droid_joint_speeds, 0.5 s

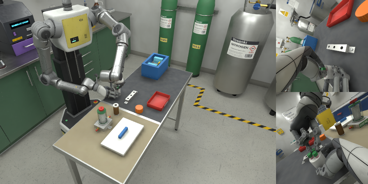R joints -12 7 -19 104 -155 23 -129, 499 4 29, 38 82 -42, 91 -42 0, 41, tips 14 20 134, 26 77 136, 6 77 136, -11 47 60. L joints 92 4 -117 57 -76 98 -53, 513 7 79, -44 16 -88, -32 -95 -2, 2, tips 16 -37 134, 17 -62 136, 7 -49 68, -11 -47 60. Torso joints 753. Base. Camera 1391 -816 937, -51 62 -60, 77 64 0

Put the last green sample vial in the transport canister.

[0.00, 0.00, 0.00, 0.00, 0.00, 0.00, 0.00, 0.75, 0.000, 0.000, 0.000, 0.000, 0.000, 0.000, 0.001, -0.002, -0.003, 0.000, 0.000, 0.000, 0.00, 0.00, 0.00, 0.00, 0.00, 0.00, 0.00, 0.87, -0.004, 0.043, 0.009, -0.006, -0.044, 0.010, 0.000, 0.000, 0.005, 0.000, 0.003, 0.006, 0.000, 0.000, 0.000, 0.000]
